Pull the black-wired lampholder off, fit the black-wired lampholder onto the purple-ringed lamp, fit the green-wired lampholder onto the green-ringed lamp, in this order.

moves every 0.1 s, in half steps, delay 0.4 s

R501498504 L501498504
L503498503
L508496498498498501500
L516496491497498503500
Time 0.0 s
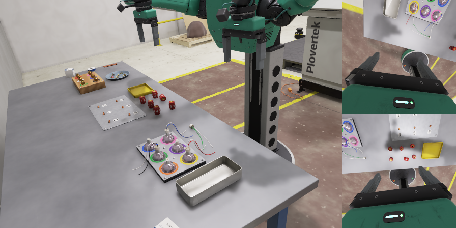C527 R469558529500600501445499583110e451514619 L542561436500600500445500584110e633493456

L525494484497496505500
L533494478495496506500
L540498473493494506500e540518503
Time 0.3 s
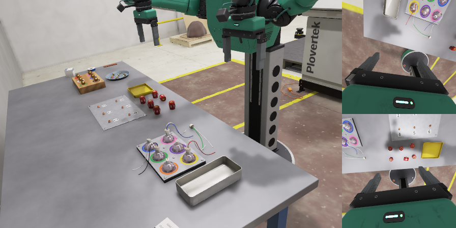C527 R469558529500600501445499583110e451514619 L542561436500600500445500583110e634493456

L544500472494494508500e547524503
L548504473495494510500e555536502
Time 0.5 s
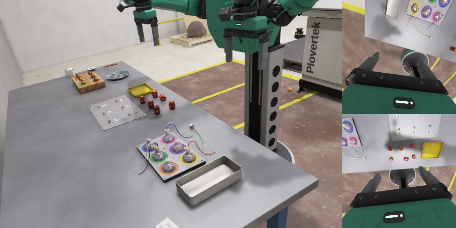C527 R468558529500600501445499583110e451514619 L544560434498600499444500583110e637495456

L548510473495494510500
L543514477493494512500
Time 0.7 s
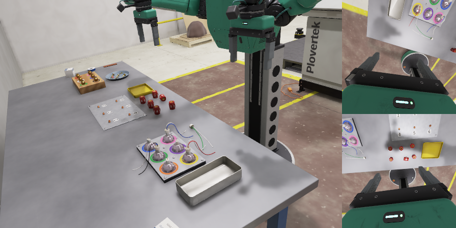C527 R469558529500600501445499583110e451514619 L548560431496600497443500582110e642497456

L536520481494496514500e550564500
L527526486496498514500
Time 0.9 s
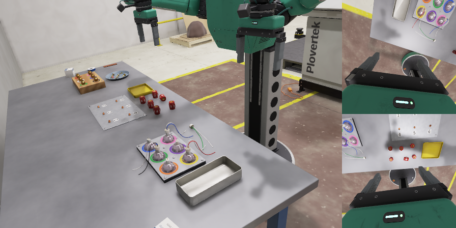C527 R469558529500600501445499583110e451514619 L553560428492600495440500580110e649502456

L515530494496500514500
L501532502496502514500
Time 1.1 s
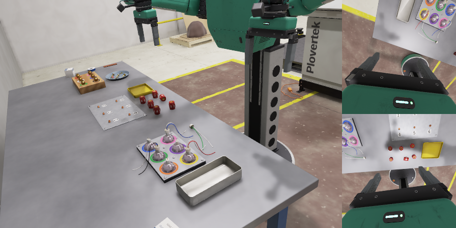C527 R469558529500600501445499583110e451514619 L558562425488599492439499579110e656509456

L488530508494504516500
L474528512494506516500
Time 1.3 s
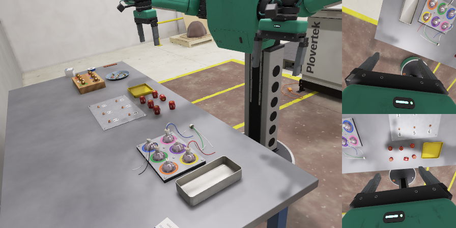C527 R469558529500600501445499583110e451514619 L562565422482598490438497578110e661517456

L462524520494508516500e488564489
L457518525494510514500e481574487
